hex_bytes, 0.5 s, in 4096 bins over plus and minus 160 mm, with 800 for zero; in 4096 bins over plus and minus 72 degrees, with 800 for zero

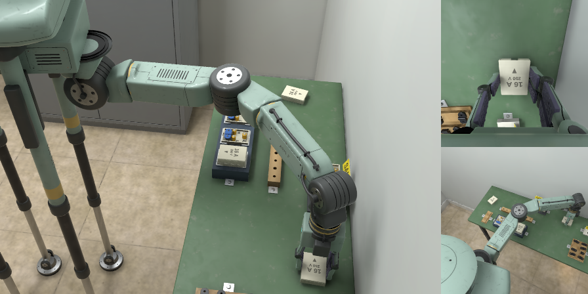R 214 967 623, 0 100 0, 98 0 -18, 53. Base. Camera 993, 0 70 72, 100 -1 0

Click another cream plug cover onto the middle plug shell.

AC263453B80080266AA18800800800
